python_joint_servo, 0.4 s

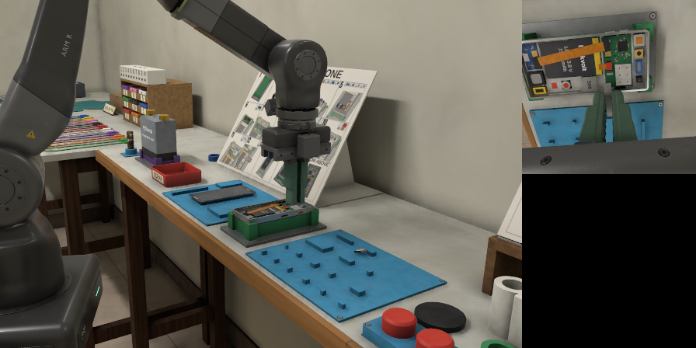R joints -13 30 91 0 58 -100, 518 35 63, 0 -1 -100, 92 39 0, 6. Torso joints 345. Camera 340 -779 333, 14 95 -27, 99 -14 0
arm.servo_j([-0.221, 0.531, 1.593, -0.006, 1.021, -1.751])
arm.gripper.move(0.006)
torso.move(0.345)

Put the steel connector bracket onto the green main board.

arm.servo_j([-0.302, 0.529, 1.623, 0.001, 0.992, -1.674])
